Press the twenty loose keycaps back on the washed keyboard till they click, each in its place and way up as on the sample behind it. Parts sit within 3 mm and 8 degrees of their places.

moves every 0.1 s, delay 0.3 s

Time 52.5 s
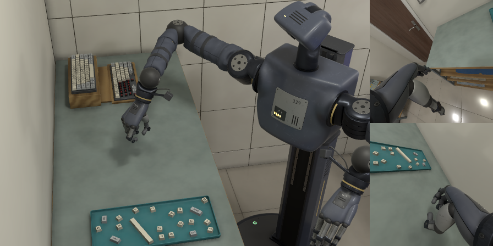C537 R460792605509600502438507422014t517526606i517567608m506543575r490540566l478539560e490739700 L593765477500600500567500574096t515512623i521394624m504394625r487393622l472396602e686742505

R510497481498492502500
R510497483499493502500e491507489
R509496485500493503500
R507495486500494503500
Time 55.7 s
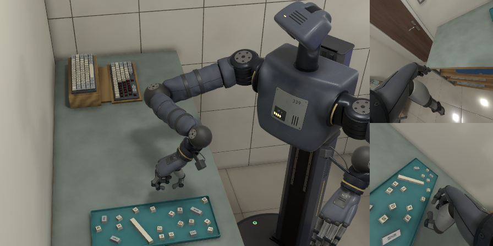C537 R488802549500600500400500492011t518528606i518566607m506543574r490540566l479539560e475760624 L593765477500600500567500574096t515512623i521394624m504394625r487393622l472396602e686742505

R510510479500518500500e515495466
R510512479500518500500e517493466
R509513480500517500500e518496469
R509515482500515500500e518500474
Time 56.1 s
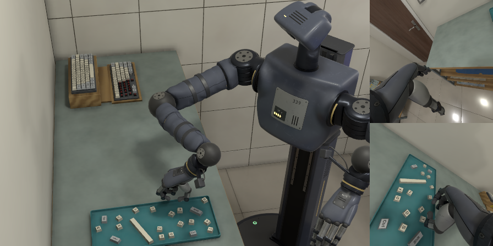C537 R492806540500600500401500517011t518528606i518566607m506543574r490540566l479539560e481759608 L593765477500600500567500574096t515512623i521394624m504394625r487393622l472396602e686741505

R507512487499511500500e514499480
R504508492499507500500e509498487
R502503496500504500500e505498493
R501501499e501495498
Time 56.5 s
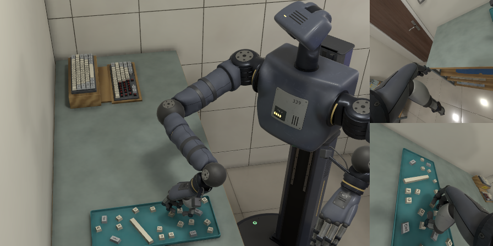C537 R495812533500600500408500539011t518528606i518566607m506543574r490540566l479539560e488757596 L593765477500600500567500574096t515512623i521394624m504394625r487393622l472396602e686741505

Re499492499
hold
hold
hold
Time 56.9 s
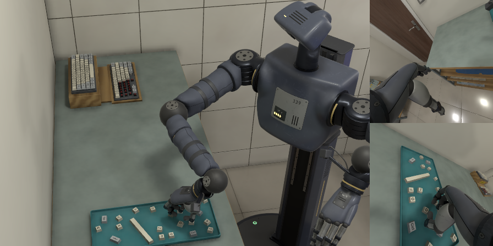C537 R496813532500600500409500542011t518528606i518566607m506543574r490540566l479539560e489755594 L593765477500600500567500574096t515512623i521394624m504394625r487393622l472396602e686741505

R499505500e499496501
R499511501499499500500e499496500
R500513500
R500513500e501500499
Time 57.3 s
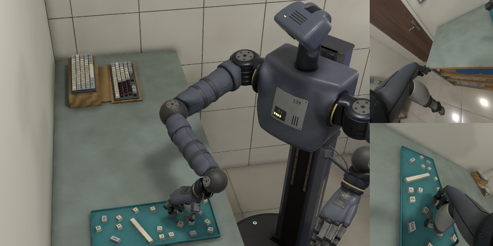C537 R496815531500600500409500542011t518528606i518566607m506543574r490540566l479539560e489754594 L593765477500600500567500574096t515512623i521394624m504394625r487393622l472396602e686742505

R500511500e502501498
R500509500
R500508500
R500506501
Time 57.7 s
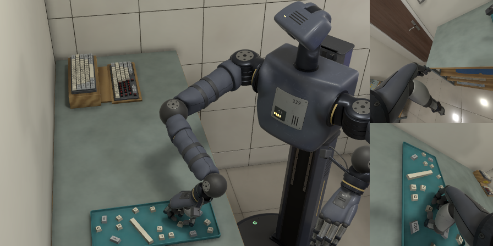C537 R496819531500600500409500541011t518528606i518566607m506543574r490540566l479539560e490754594 L593765477500600500567500574096t515512623i521394624m504394625r487393622l472396602e686741505

hold
Ri500500501
hold
hold
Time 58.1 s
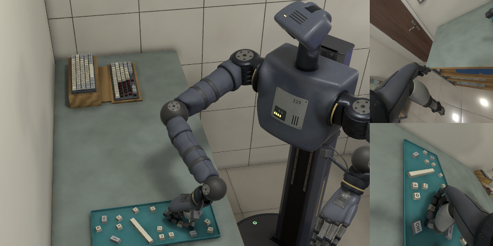C537 R496822532500600499409500541011t518528606i518565607m506543574r490540566l479539560e490756594 L593765477500600500567500574096t515512623i521394624m504394625r487393622l472396602e686741505

R500498500t499499500
R500495500i499501501
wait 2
Rt501504500i501495500
Rt501505500
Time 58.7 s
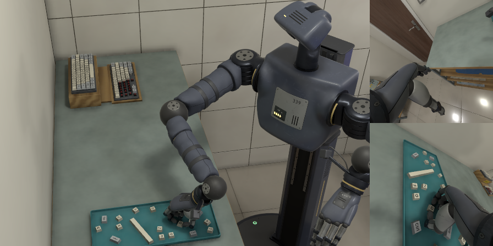C537 R496820531500600499409500541012t517528606i517566608m506543574r490540566l479539560e490755594 L593765477500600500567500574096t515512623i521394624m504394625r487393622l472396602e686741505

Ri501494499
Ri500494500
Rt500501500
Rt500499500i500499500
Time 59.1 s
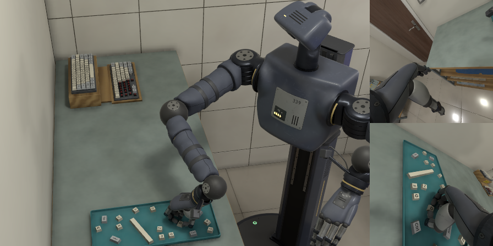C537 R496820532500600499409500541005t518532606i518561608m506543574r490540566l479539560e490755594 L593765477500600500567500574096t515512623i521394624m504394625r487393622l472396602e686741505

Rt500500499i501498498r500500499l500500499
Rt500503498i501496497m500500497r500500497l500500497
Rt500505498i501495497l501500497
Rm500500497r500500497
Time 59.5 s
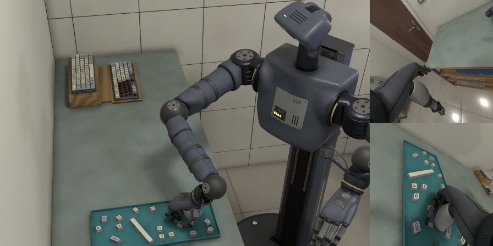C537 R496820532500600499409500541004t518531606i518558608m506543574r490540566l479539559e490755594 L593765477500600500567500574096t515512623i521394624m504394625r487393622l472396602e686741505

Rm500500497r500500497l501501498
Rt500504497m500500497r500500497l501500498
Rm500500497r500500497l500500498
R500499501m500500497r500500497l500500498
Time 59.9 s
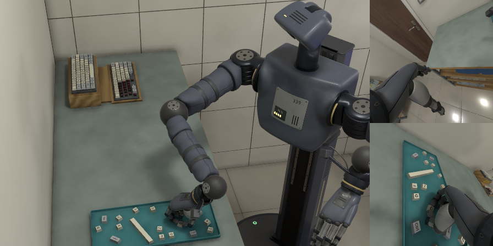C537 R496820531500600499409500541004t518532607i519559608m506543570r490540562l479540556e490755594 L593765477500600500567500574096t515512623i521394624m504394625r487393622l472396602e686741505

R499491502
R497483506501500501500i501494497m500500497r500501498l500501498e495483502
R492479520501501501500e486468512
R487479535500502500500e479460523
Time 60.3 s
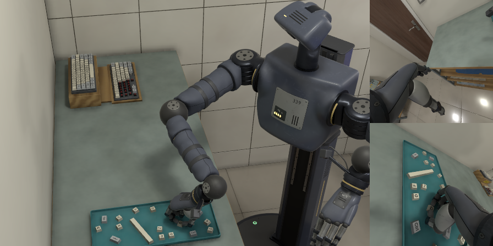C537 R496819532500600500409500541003t518533606i518559608m506543566r490540559l479540553e489754594 L593765477500600500567500574096t515512623i521394624m504394625r487393622l472396602e686741505

R483480544500502499500m500501498r499501499l500501499e478456532
R481483548500503499500e480463536
R481487550500503500500e480478542
R481491550501503500500m500501500r500501499
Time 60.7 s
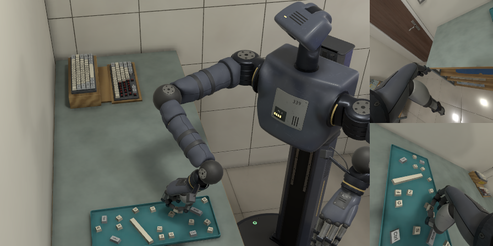C537 R491810545499600500410499543004t518533606i518559608m506544564r490541558l478541552e482738603 L593765477500600500567500574096t515512623i521394624m504394625r487393622l472396602e686742505

R480494550501503500500
R480494550501503500500
R480494551e490494553
R481495550500502500500e493495556
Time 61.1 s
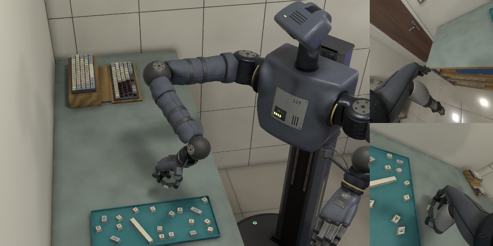C537 R481805570499600500412499547004t518533606i518559608m506545563r490542557l478542551e473732623 L593765477500600500568500574096t515512623i521394624m504394625r487393622l472396602e686741505

R481495550500503500500e497500557
R481495550501503500500e501501558
R480495550501503500500e506503558
R480494550501503500500e511506558
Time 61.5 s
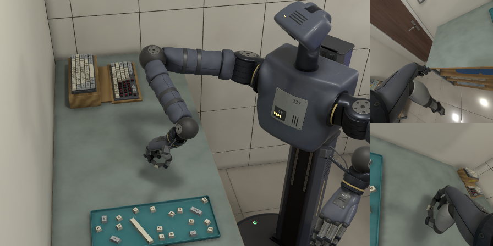C537 R473803589499600499413500550004t518533606i518559608m506545563r490542556l478542551e470731648 L593765477500600500568500574096t515512623i521394624m504394625r487393622l472396602e686741505

R481494550500503500500e516512561
R481495550500503500500
R481495550501503500500
R481495550501503500500
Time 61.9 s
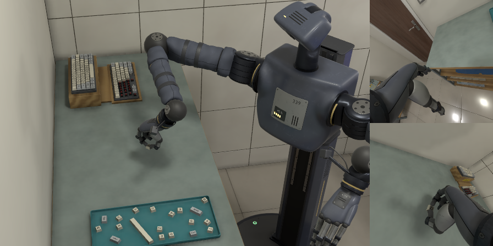C537 R465800611500600500415500553004t518533606i518559608m506545563r490542556l478542551e475734675 L593765477500600500568500574096t515512623i521394624m504394625r487393622l472396602e686742505

R481494549500503501500
R480494549500502501500
R480495550500502500500
R481495550501503500500e536520532
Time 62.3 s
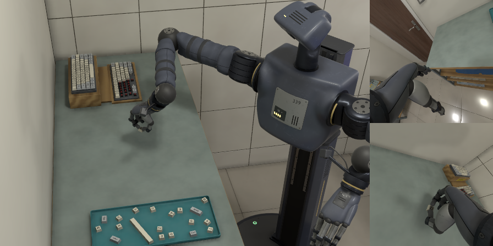C537 R456798633500600500418500557004t518533606i518559608m506545563r490542556l478542551e488742698 L593765477500600500567500574096t515512623i521394624m504394625r487393622l472396602e686741505

R481495550501503501500e534519525
R480495549500503501500e532516521
R481494550500503500500e529512517
R481494550501503500500e525510513
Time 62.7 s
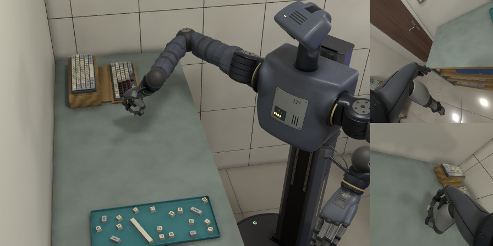C537 R448796655500600500420500560004t518533606i518559608m506545563r490542556l478542551e504751713 L593765477500600500567500574096t515512623i521394624m504394625r487393622l472396602e686742505

R481495550e522509510
R480495549500502501500e518506508
R481495550500503501500e514503506
R481495550500503500500e510502504
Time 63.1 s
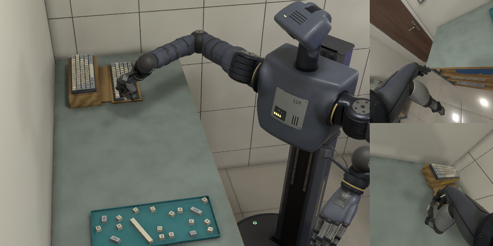C537 R438793681500600500423500563004t518533606i518559608m506545563r490542556l478542551e516756719 L593765477500600500567500574096t515512623i521394624m504394625r487393622l472396602e686741505

R480494549500503500500e506503502
R480494549501503501500
R481495549501503501500
R481495550501503501500
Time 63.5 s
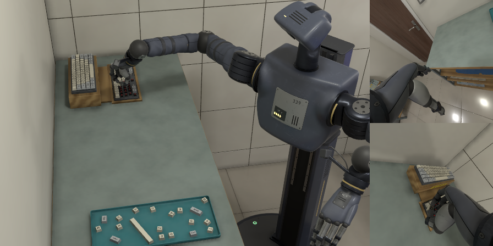C537 R431791700500600499425501566004t518533606i518559608m506545563r490542556l478542551e520757721 L593765477500600500567500574096t515512623i521394624m504394625r487393622l472396602e686741505

R480494549500503500500
R480493548500503500500e488496495
R481493546501502501500e485496494
R483493542501502501500e484495493
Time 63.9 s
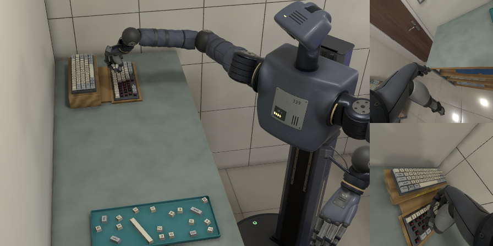C537 R422789722500600500428500569004t518533606i518559608m506545563r490542556l478542551e518755720 L593765477500600500567500574096t515512623i521394624m504394625r487393622l472396602e686741505

R487494531
R491496520501501501500
R495497509
R498498502
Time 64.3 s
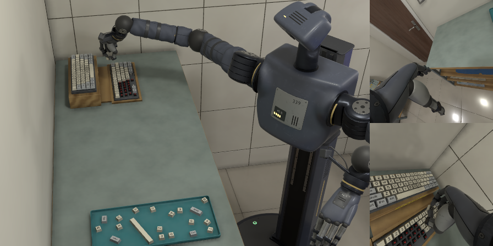C537 R415786741500600500430500572004t518533606i518559608m506545563r490542556l478542551e512753717 L593765477500600500567500574096t515512623i521394624m504394625r487393622l472396602e686742505

hold
hold
hold
R502502499500497500500
R504505497500494500500
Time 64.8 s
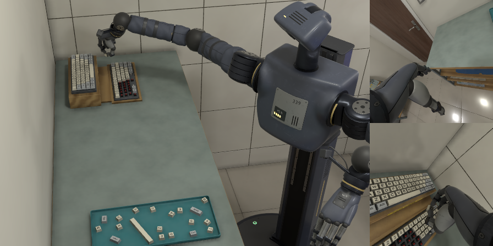C537 R414785743499600501430499572004t518533606i518559608m506545563r490542556l478542551e511752717 L593765477500600500567500574096t515512623i521394624m504394625r487393622l472396602e686742505

R507508495500490500500
R509511493500486500500
R510513492499484500500
R511513492499483500500
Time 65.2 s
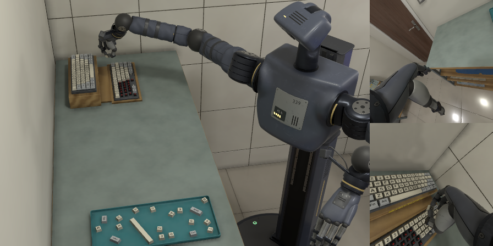C537 R416787742499600501424499565004t518533606i518559608m506545563r490542556l478542551e514754718 L593765477500600500567500574096t515512623i521394624m504394625r487393622l472396602e686742505

R511513491500483500500
R511514491500483500500
R511514491500482500500e514511503
R511514492499482500500e513513501
